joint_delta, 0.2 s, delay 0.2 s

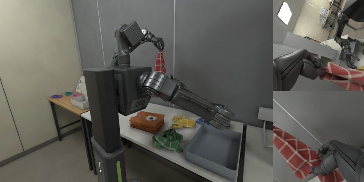R joints 46 47 -60 138 3 -35 149, 439 19 360, 9 100 0, 100 -9 0, 36, tips 13 15 104, 17 63 106, 3 64 105, -11 65 102, -23 66 92. L joints 121 44 -77 83 140 -74 -56, 476 100 592, 35 -34 -87, 24 93 -26, 0, tips 12 -30 105, 18 -40 105, 3 -41 106, -11 -38 102, -24 -40 92. Torso joints 741. Base. Camera -357 -608 547, 60 76 -25, 77 -63 -6

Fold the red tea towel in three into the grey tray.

R478431493511433388499499t500500501i500500500m500500500r500500500l500500500 L499502500502500501499500t505470485i498516493m501510494r500499500l501499500 T501 B500500500
